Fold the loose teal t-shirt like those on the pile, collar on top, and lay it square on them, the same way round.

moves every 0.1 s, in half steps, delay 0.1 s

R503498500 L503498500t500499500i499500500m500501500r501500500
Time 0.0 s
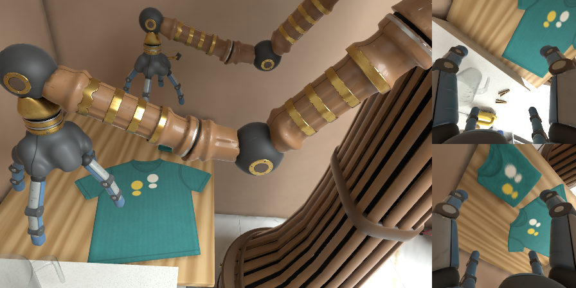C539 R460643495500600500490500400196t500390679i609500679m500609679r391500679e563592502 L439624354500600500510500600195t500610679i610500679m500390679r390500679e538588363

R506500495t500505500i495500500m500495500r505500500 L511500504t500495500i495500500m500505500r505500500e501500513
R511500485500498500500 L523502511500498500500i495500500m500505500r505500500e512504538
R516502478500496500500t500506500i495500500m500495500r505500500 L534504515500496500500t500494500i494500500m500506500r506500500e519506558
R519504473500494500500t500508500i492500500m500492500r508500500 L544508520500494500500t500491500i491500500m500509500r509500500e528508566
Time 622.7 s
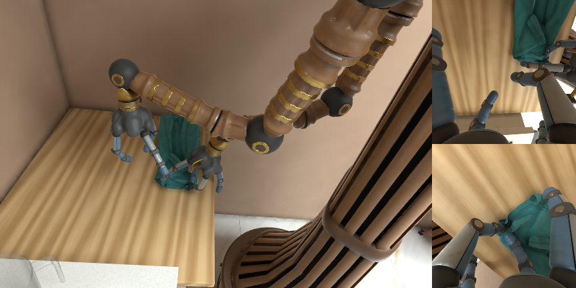C539 R505702439466594494484500599003t500488674i615500677m500511672r384500677e627615473 L457660430506600499568496573048t500534679i646500657m500466679r354500657e552612409

L505510506
L508524512
L512534516
L515536517
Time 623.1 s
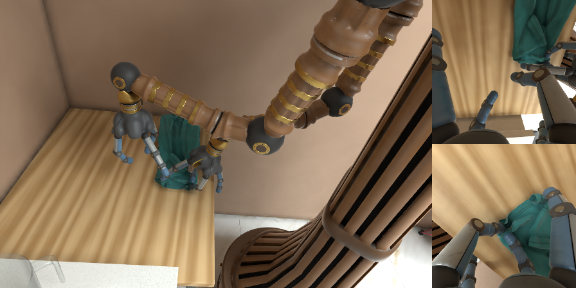C539 R505702439466594494484500599003t500488674i615500677m500511672r384500677e627615473 L458664433507600499568496573048t500534679i646500657m500466679r354500657e553613408

L517540517
L517542517
L519542518
L519542515
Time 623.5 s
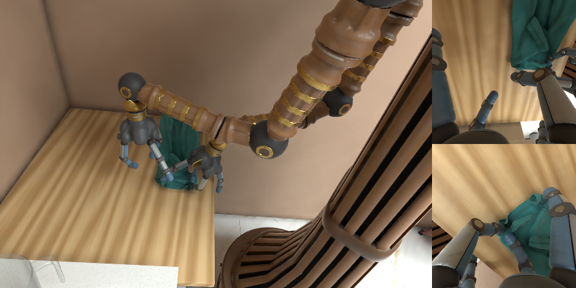C539 R505702439466594494484500599003t500488674i615500677m500511672r384500677e627615473 L462674436507600499568496573048t500534679i646500657m500466679r354500657e556614405

Rt500505498 L523544511
L526542512
L526540512
Rm500493496 L528538507
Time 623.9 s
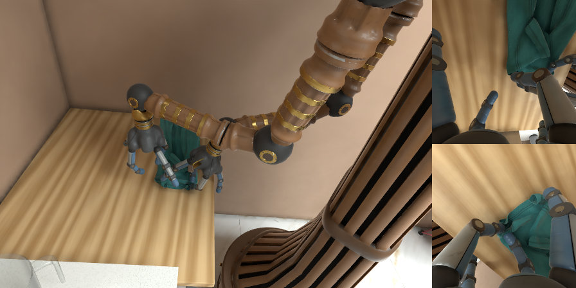C539 R505702439466594494484500599003t500488675i615500677m500511672r384500677e627615473 L466684439506600499568496573048t500534679i646500657m500466679r354500657e559615401

L527536506
Rt500505497 L524534506
L520530504
L517528501
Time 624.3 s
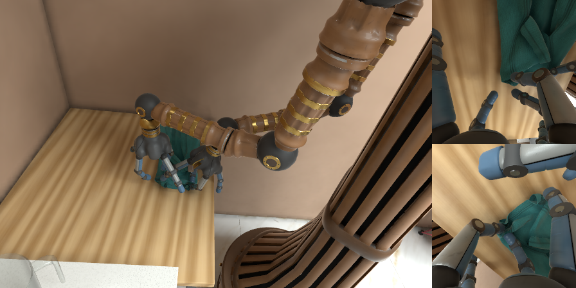C539 R505702439466594494484500599003t500488675i615500677m501511672r384500677e627615473 L471692440506600499568496573048t500534679i646500657m500466679r354500657e561616396

L516526500
Rm499493497 L511522501
L508516501
L508514501
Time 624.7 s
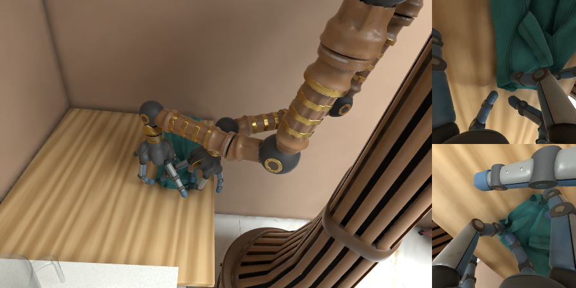C539 R505702439466594494484500599003t500488675i615500677m500510673r384500677e627615473 L473697440506600499568496573048t500534679i646500657m500466679r354500657e562616394

hold
Rm500493496
R503506500 L503498500
hold
hold
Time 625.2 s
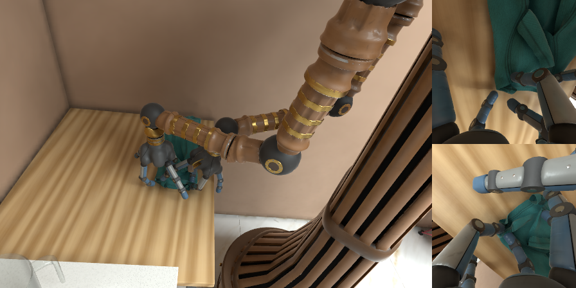C539 R505702439466594495484500599003t500488675i615500677m501510673r384500677e627615473 L474698440506600499568496573048t500534679i646500657m500466679r354500657e562616394

L503500500
L503502500
L503504500
hold
hold
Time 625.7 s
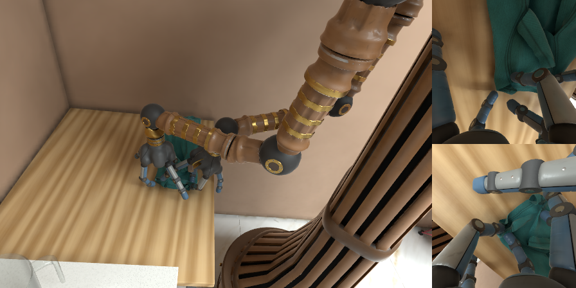C539 R505702439466594495484500599003t500488675i615500677m501510673r384500677e627615473 L474699440506600499568496573048t500534679i646500657m500466679r354500657e562616394

L502500499
L502502499
L503502500
hold
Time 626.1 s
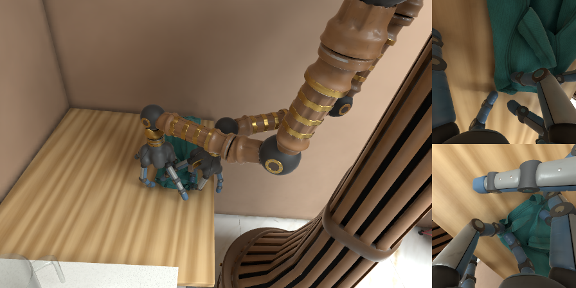C539 R505702439466594495484500599003t500488675i615500677m501510673r384500677e627615473 L474699440506600499568496573048t500534679i646500657m500466679r354500657e562616394

L503502500t500498500m500502500
L503504500t500498499i499500501m500504498r501500501
L503504500t500494498i495500504m500510496r505500504
Lt500499500i501500500m500502500r499500500
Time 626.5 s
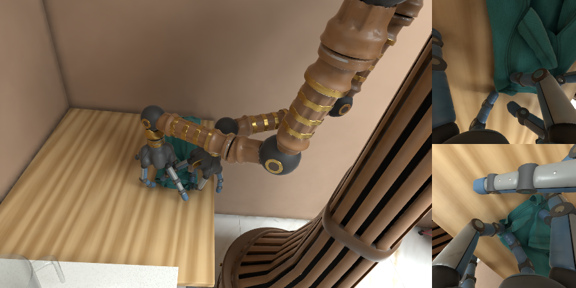C539 R505702439466594495484500599003t500488675i615500677m501510673r384500677e627615473 L474700440506600499568496573041t500531678i644500659m500471677r355500659e562616394

L501502502t500496499i498500502m500506498r502500502
Lt500502501i503500498m500496502r497500498
L502500499t500501502m500499502
L502500499t500501501i501500499m500500501r499500499
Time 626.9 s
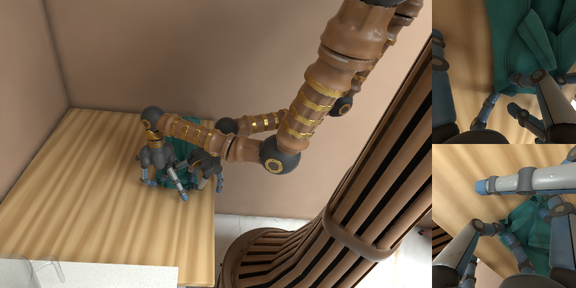C539 R505702439466594495484500599003t500488675i615500677m501510673r384500677e627615473 L474701440506600499568496573038t500530678i646500658m500471678r354500658e562616394

L503502500t500494498i497500503m500510496r503500503
L503504500t500499500i500500499m500502499r500500499
Lt500500501i501500499m500499501r499500499
Lt500502501m500498501
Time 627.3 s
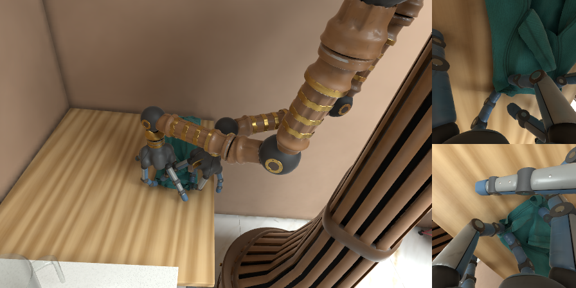C539 R505702439466594495484500599003t500488675i615500677m501510673r384500677e627615473 L474701440507600500568496573032t500527677i645500658m500475677r355500659e562616394

L502502499t500496498i496500504m500507497r504500503
L502504499t500491496i493500506m500515493r507500506
Lt500502502i501500499m500497502r499500499
Lt500503502i503500497m500496502r497500498
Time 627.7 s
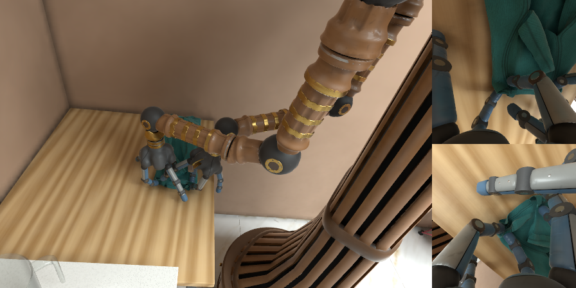C539 R505702439466594495484500599003t500488675i615500677m501510673r384500677e627615473 L474701440507600500568496573018t500521675i641500662m500483674r359500661e562616394

Lt500499500i498500501m500502500r502500502
L503504500t500495498i492500506m500512494r508500506
Lm500511495
Lt500498500i492500506m500504499r508500506
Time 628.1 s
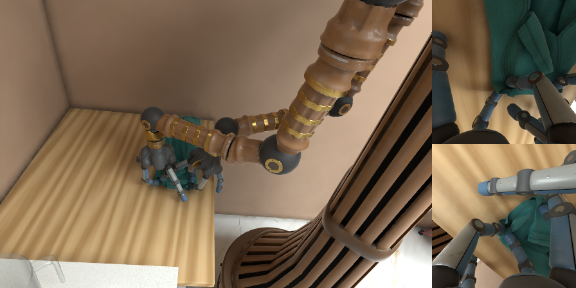C539 R505702439466594495484500599003t500488675i615500677m501510673r384500677e627615473 L474702440507600500568496573011t500519674i638500664m500487672r363500665e562616394

Lt500502502i492500505m500497503r508500505
L502502499t500504503i492500505m500494504r508500505
L502504499i492500505m500494503r508500505
Lt500504503i495500503m500496502
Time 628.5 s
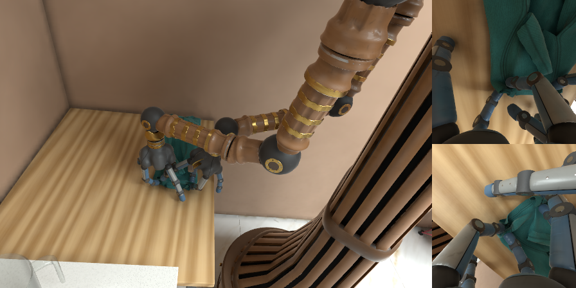C539 R505702439466594495484500599003t500488675i615500677m501510673r384500677e627615473 L474701440507600500568496573016t500519675i629500670m500483676r372500670e562616394

Li499500501m500497502r501500500
Lt500505503i506500497m500497502r494500496
Lt500504504i520500486m500497503r480500486
Lt500504502i517500488m500499500
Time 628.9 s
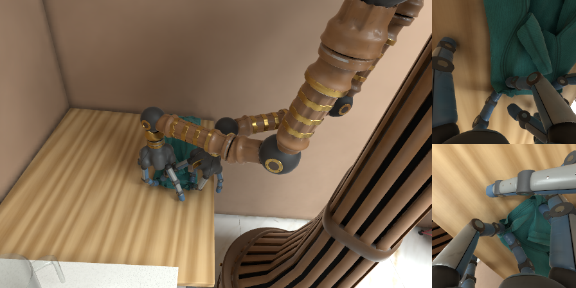C539 R505702439466594495484500599003t500488675i615500677m501510673r384500677e627615473 L474701440507600500568496573017t500519676i635500667m500482677r366500667e562616394

Lt500498500i506500495m500507497r494500495
Lt500493497i496500503m500514492r505500504
Lt500493497i492500506m500514492r508500506
Li492500506r508500506
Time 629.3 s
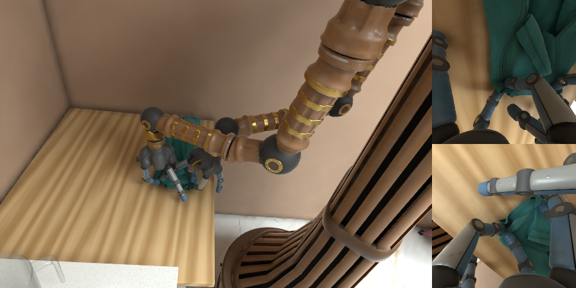C539 R505702439466594494484500599003t500488675i615500677m501510673r384500677e627615473 L474702440507600500568496573002t500514674i639500663m500492671r362500664e562616394

Lt500497499i492500506m500505498r508500506
Li492500505r508500505
Li492500505r508500505
L503504497t500496498i492500505m500506497r508500505
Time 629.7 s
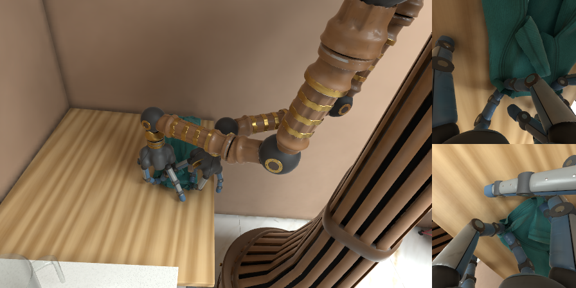C539 R505702439466594495484500599003t500488675i615500677m501510673r384500677e627615473 L474702440507600500568496573001t500514674i629500670m500493672r372500671e562616394

Li492500505r508500505
L502506499498500501500i492500504r507500504
Li494500503r504500502
L503504497
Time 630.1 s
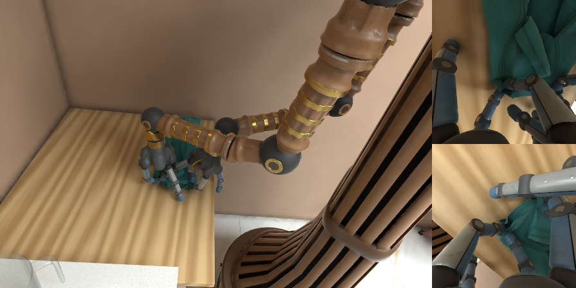C539 R505702439466594495484500599003t500488675i615500677m501510673r384500677e627615473 L474702440506600500568496573001t500513674i623500674m500493672r380500676e562616394

Li494500503r502500500
Lr502500501
Lr503500501
Li494500503r503500501
L503502497
hold
L502504499
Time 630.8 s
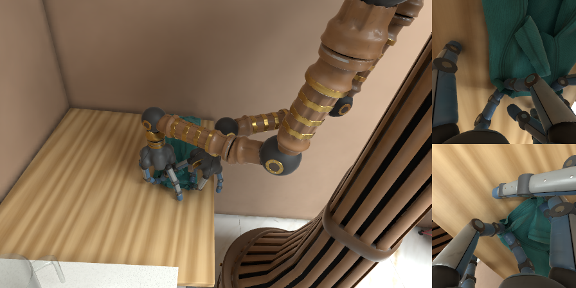C539 R505702439466594495484500599002t500488675i615500677m501510673r384500677e627615473 L474702440505600500568496573001t500514674i620500675m500493672r385500677e562616393

hold
L503504497
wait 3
R504496502 L502494499
R504486502 L503486500
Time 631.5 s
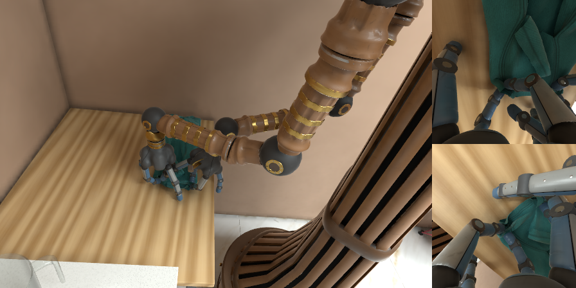C539 R505702439466594495484500599003t500488675i615500677m501510673r384500677e627616473 L474701440505600500568496573001t500514674i620500675m500493672r385500677e562616393

R503476503 L504476502
R504470505t500502499m499498499r501500501 L504470505
R504468507t500499501i499500500m499503502 L504466507i499500500
R502466509i500501500 L505464509502498499500
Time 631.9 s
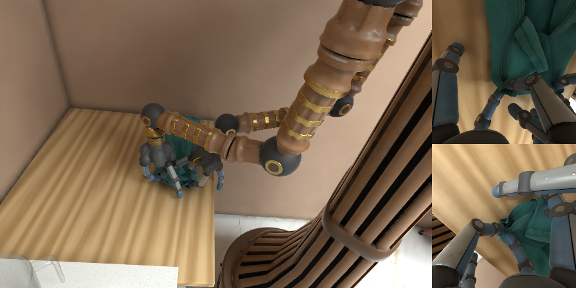C539 R506697439466594495484500599003t500488675i615500677m500511673r384500677e629616473 L474696441506600499568497573001t500514674i616500677m500493672r385500677e562616393

R502464511i501500500 L502462511
R502462514m500500501r499500499 L501464513502500499500
R503460519503502500500t500501500m500498500 L500462516502500499500
R501460523m500499500 L500460521503498497500
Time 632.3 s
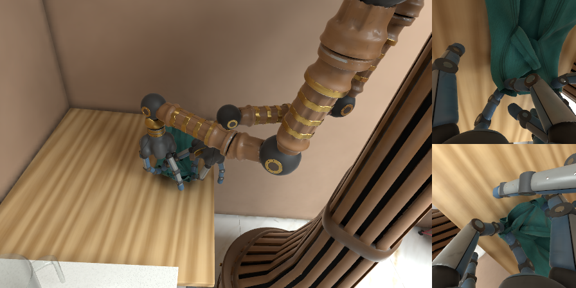C539 R506689442466594495484500599007t500487676i616500677m500513675r385500677e630616474 L474689443507600501568495573001t500514674i615500677m500493672r385500677e562616394

R501460528t500502499m500497498 L501458528503498497500
R501460534t500501500i499500500m500499500r501500500 L499460533503498497500
R502464536503500500500t500502499m500498499 L498462537
R500468537t500503499m500496498 L499466538503500497500
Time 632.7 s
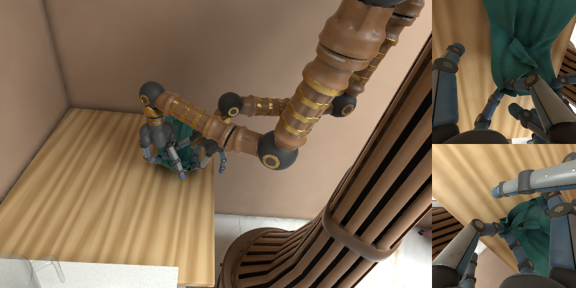C539 R505680449465594496485499599005t500488676i615500677m500512675r385500677e632616475 L474680449508600503567492574001t500514674i616500677m500493672r385500677e560615400

R499470538t500504498m500494497 L499470538
R499472538501502502500t500501500m500499500 L500472537503498497500
R500476540503502500500r499500500 L500474540
R502478541i501500500m500498499 L502478541503498500500
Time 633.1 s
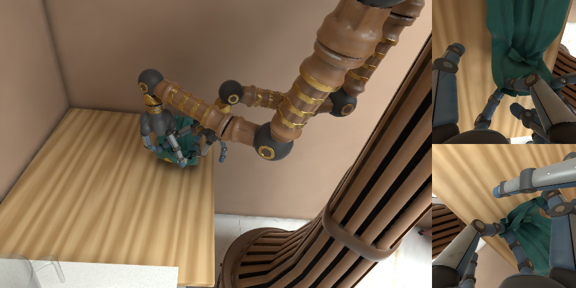C539 R505674457465594497486497599004t500488676i615500677m500512675r385500677e633616475 L473674458510599505566489574001t500514674i616500677m500493672r385500677e558613407

R502482541 L503482540503500500500
R502486538 L500484537503500497500
R501488534503502500500 L501486534
R501490528 L501490528503498500500
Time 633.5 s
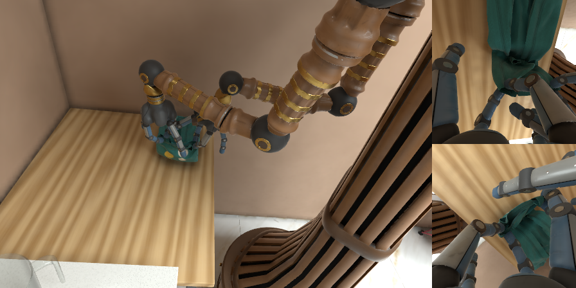C539 R505670466465594498486497599004t500488676i616500677m500512675r384500677e633616476 L473670467511599507565487574001t500514674i616500677m500493672r385500677e556612413

R500494516 L503492516
hold
R503498500
L502500499
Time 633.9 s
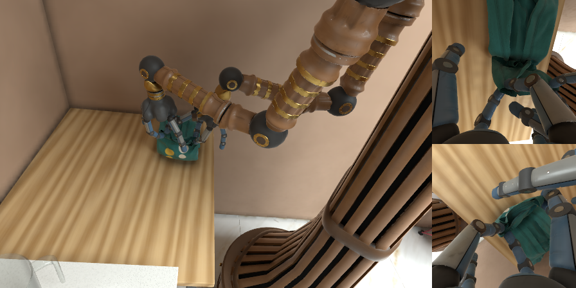C539 R505669469465594499486496599004t500488676i616500677m500512675r384500677e633616476 L473669470511599508565487575001t500514674i616500677m500493672r385500677e556611414

hold
hold
hold
R501494507 L502494509
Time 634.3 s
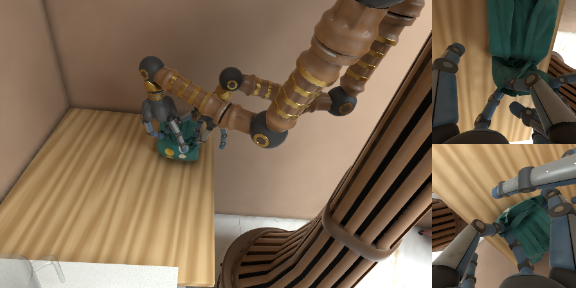C539 R505669469465594499486496599004t500488676i616500677m500512675r384500677e633616476 L473669470511599508565487575001t500514674i616500677m500493672r385500677e556611414

R502488517501500502500 L502488517502500499500
R501486523 L501486523
R501488526 L500486527503500500500
R501486528 L501488531503500500500
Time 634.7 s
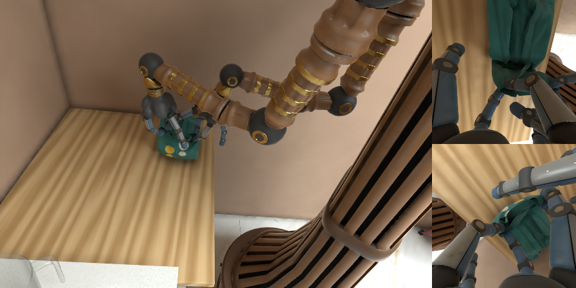C539 R504667474465594500486495599004t500488676i616500677m500512675r384500677e633616477 L472667474512599510565485575001t500514674i616500677m500493672r385500677e555610418

R501486531501500502500 L502488533504498499500
R502488533 L501486534e495486534
R502490536501502502500 L501488534504500499500
R502492538 L500492537504500499500
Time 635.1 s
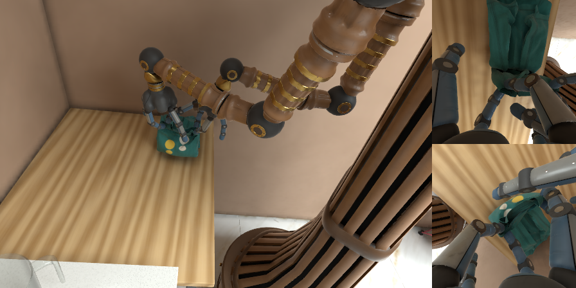C539 R504665481464593501487494599004t500488676i616500677m500512675r384500677e633616478 L472665482513598512564482575001t500514674i616500677m500493672r385500677e554608423

R502494538503500500500 L500494537
R499496538 L500496540503498500500
R500498540501502502500 L500498540504498499500
R500500540501502502500 L500500540
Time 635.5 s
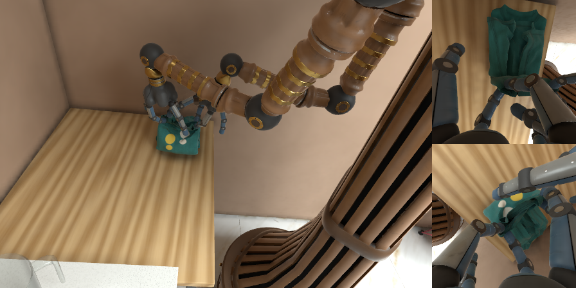C539 R504664490464593502487493599004t500488676i616500677m500512675r384500677e632616479 L472664491514598514563480575001t500514674i616500677m500493672r385500677e553605429

R500502540 L500500540504500499500
R500504537503500500500 L500504537
R502504536 L499504535503498500500
R501506534 L501506534502498499500
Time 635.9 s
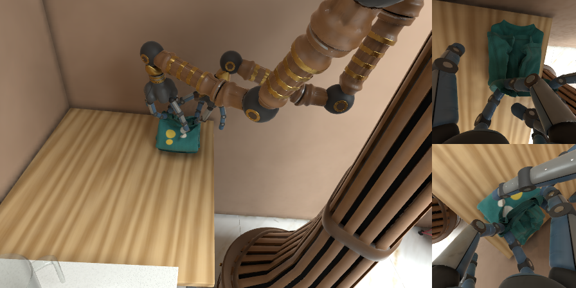C539 R504665498463593503487492599004t500488676i616500677m500512675r384500677e632616480 L471665499515598516563478575001t500514674i616500677m500493672r385500677e551602434

R501508534501502502500 L502506533504500499500
R501508531 L502506530
R502508527 L501508526503498500500
R501508523 L500508524
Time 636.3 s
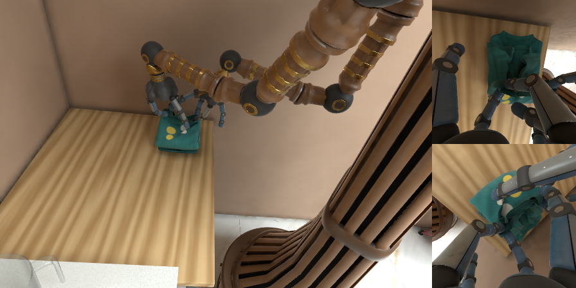C539 R503667505463593503488492599004t500488676i616500677m500512675r384500677e631616480 L471667506516597518562476575001t500514674i616500677m500493672r385500677e549600438

R502508520503500500500 L502506520
R501504513 L502502511
hold
hold
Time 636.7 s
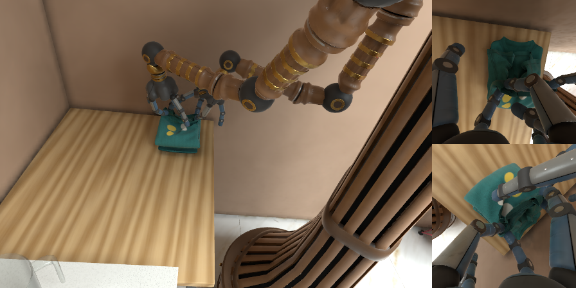C539 R503668509463593504488491599004t500488676i616500677m500512675r384500677e630616481 L471669509516597518562476575001t500514674i616500677m500493672r385500677e548598439

L502498496502500499500
hold
L502498499
hold
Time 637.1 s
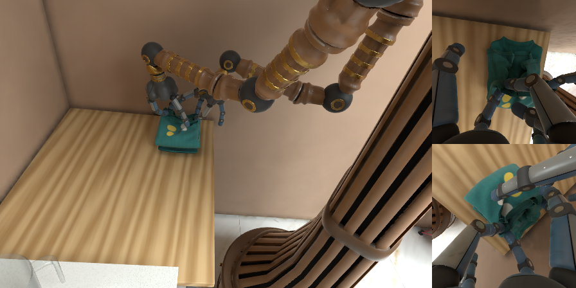C539 R503668508463593505488490599004t500488676i616500677m500512675r384500677e631616481 L471669509516597519561475575001t500514674i616500677m500493672r385500677e548598439

R502500499
R500500497
hold
hold
hold
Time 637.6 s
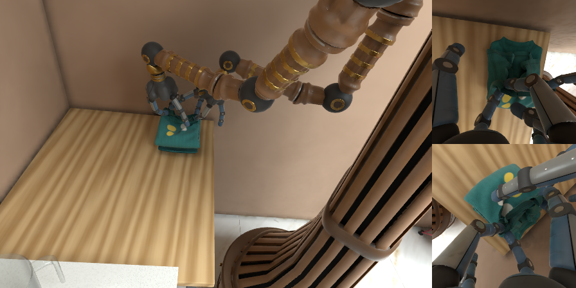C539 R503669508463593505488490599004t500488676i616500677m500512675r384500677e630616481 L471668509516597519561475575001t500514674i616500677m500493672r385500677e548598439

R502500506500498500500 L500500503
R502500511498496501500 L501502507497502500500
R503502516498494501500 L501502510
R502504517500494500500 L502502511
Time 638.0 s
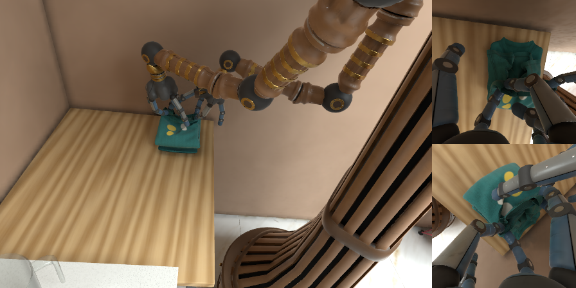C539 R503669510462593503485491599004t500488676i616500677m500512675r384500677e630616481 L471669511517597517562476575001t500514674i616500677m500493672r385500677e547597441

R502506520500494500500 L502504511497502500500
R502506520500494500500 L501506513496502498500
R502508520499492498500 L499506514496502498500
R502508520499492498500 L501508513
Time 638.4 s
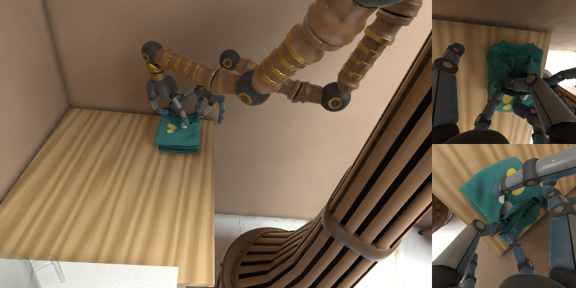C539 R503671515463593500480492598004t500488676i616500677m500512675r384500677e629616483 L471671514518597515563477574001t500514674i616500677m500493672r385500677e544594444

R502508520500492500500t500502499m500497498 L501508513497502500500
R503510519500494500500m500498499 L502510511496502498500
R502510517500494500500 L502510511
R502512514 L502512511500502500500
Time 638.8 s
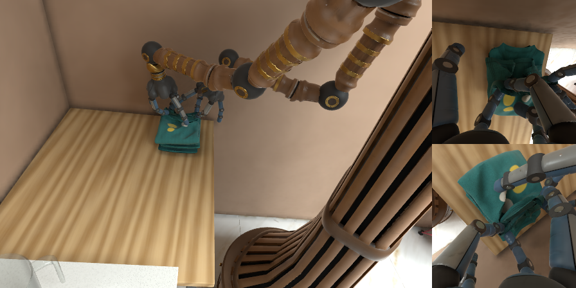C539 R503673519463593498475492596004t500489676i616500677m500512675r384500677e627615484 L471674517519597512563478574001t500514674i616500677m500493672r385500677e541591447

R501514513500496500500 L501512510498502501500
R501514513500496500500 L501512507497500500500
R502512511 L501512507
R501512510500498500500 L501512507500502500500
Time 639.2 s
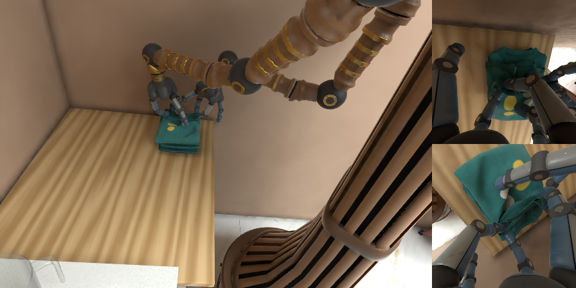C539 R503677522463593497473492596004t500489676i616500677m500512675r384500677e626615485 L471677519520597510564479574001t500514674i616500677m500493672r385500677e538589448

R501510507500496500500 L501510504500502500500
R501508504 L503508503
R501506502 L503504500500500500500
hold
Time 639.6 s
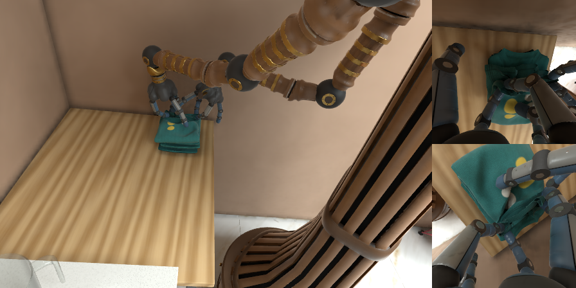C539 R503679524464593496471493595004t500489676i616500677m500512675r384500677e625615485 L471679520520597510564479574001t500514674i616500677m500493672r385500677e537587449

R502498499
hold
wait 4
R500496500501500502500 L501496502500498500500
R501496502 L500494503503494500500
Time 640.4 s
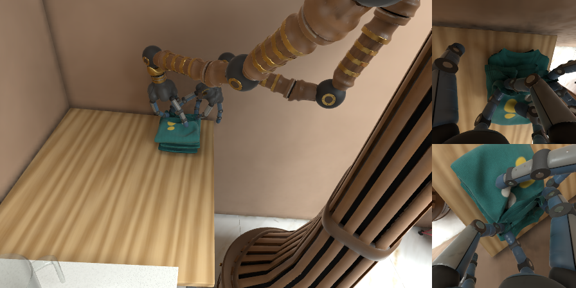C539 R503679524463593497471492595004t500489676i616500677m500512675r384500677e626615485 L471679520520597510564479574001t500514674i616500677m500493672r385500677e537587449

R501496504504502502500 L501492504504492499500
R502494506 L502494506504492499500
R502494506504502502500 L501496507504492499500
R501496507504504502500 L500498506504492499500
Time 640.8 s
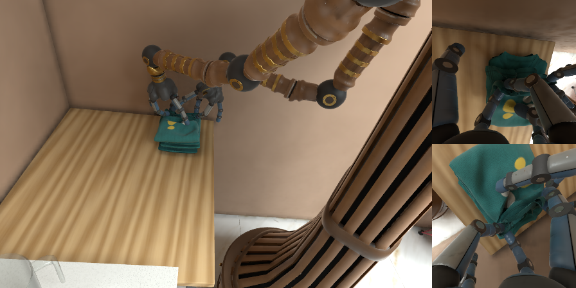C539 R503678525462593499472489595004t500489676i616500677m500512675r384500677e626615485 L471678522520597514559477577001t500514674i616500677m500493672r385500677e538588449

R502500506504502502500 L500498506504492499500
R502500506504502502500 L501498507504494499500
R502502506504502502500 L501500507503494500500
R502502506503502500500 L501500507503494500500
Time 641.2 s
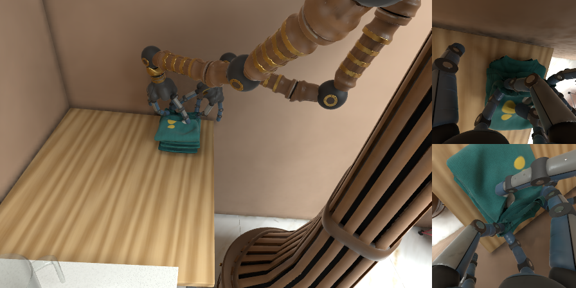C539 R503678527461592503474486596004t500489676i616500677m500512676r384500677e627615485 L470678524520596518555474579001t500514674i616500677m500493672r385500677e538587449

R504502505503502500500 L502502506503496500500
R503502503 L501502504503496500500
R503502500
hold
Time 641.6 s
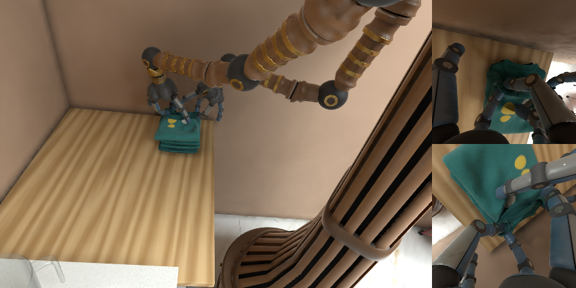C539 R504679528461592504475485596004t500489676i616500677m500512676r384500677e628615485 L470679526520596520553473581001t500514674i616500677m500493672r385500677e538587450

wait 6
Lt500497499i503500499m500504498r497500499
Lt500502501i514500493m500496502r486500493
Lt500508504i521500487m500487506r478500488
Lt500510504i524500484m500484506r483500490
Li518500487m500487505r485500489
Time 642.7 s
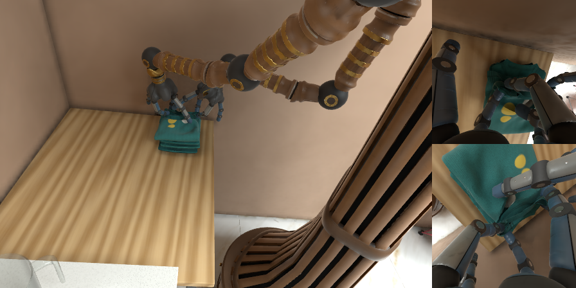C539 R504679528461592504475485596004t500489676i616500677m500512676r384500677e628615485 L470679526520596520553473581013t500519677i631500668m500486675r368500669e538587450

Li510500493r491500492
Li504500496r491500492
hold
L504498499i502500498
